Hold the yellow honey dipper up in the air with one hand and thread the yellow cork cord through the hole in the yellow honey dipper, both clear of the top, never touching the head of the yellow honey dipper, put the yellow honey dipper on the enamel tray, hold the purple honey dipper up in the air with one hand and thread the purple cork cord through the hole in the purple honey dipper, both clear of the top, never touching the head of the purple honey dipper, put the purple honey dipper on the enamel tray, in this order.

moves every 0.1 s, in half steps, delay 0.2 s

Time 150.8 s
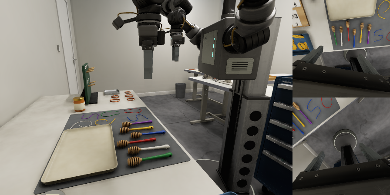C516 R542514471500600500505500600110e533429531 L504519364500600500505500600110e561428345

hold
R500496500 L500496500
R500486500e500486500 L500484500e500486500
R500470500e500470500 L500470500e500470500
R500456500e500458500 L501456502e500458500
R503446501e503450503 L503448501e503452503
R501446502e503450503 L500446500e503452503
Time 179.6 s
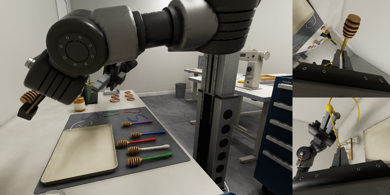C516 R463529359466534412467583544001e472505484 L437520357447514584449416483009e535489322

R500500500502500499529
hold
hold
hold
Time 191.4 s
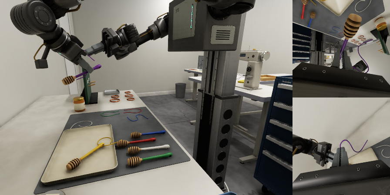C516 R444502405425536444477565573001e460498508 L451518391533566567426474562009e493449366

R512508491511500511500
R515508490511500513500
R515510490511500511500
R512510491507500508500
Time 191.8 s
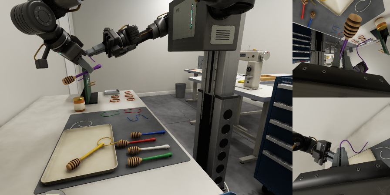C516 R445504404423535446473558576001e458493504 L451518391533566567426474562009e493449366

R510510494
R509508496
R509508496
R512510493499500498500
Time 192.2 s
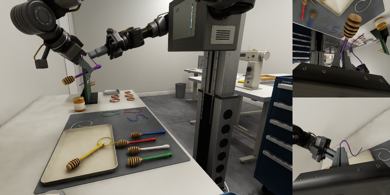C516 R448506402422534447471555578001e457489501 L451518391533566567426474562009e493449366

R515514490499500496500
R517518489495500491500
R518520491490502487500
R516520492488502485500
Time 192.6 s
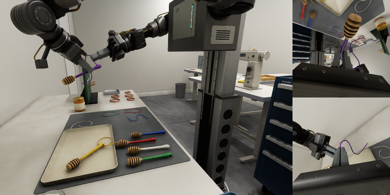C516 R450508400423535447473557577001e458490499 L451518391533566567426474562009e493449366

R514516492490500485500
R507508495494498490500
hold
R500500500498500501500
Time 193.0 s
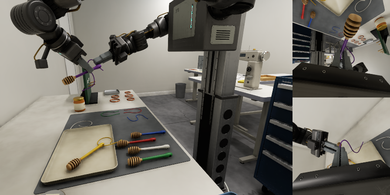C516 R453512399427539444479565573001e460495499 L451518391533566567426474562009e493449366

hold
hold
hold
R501500502500500500532
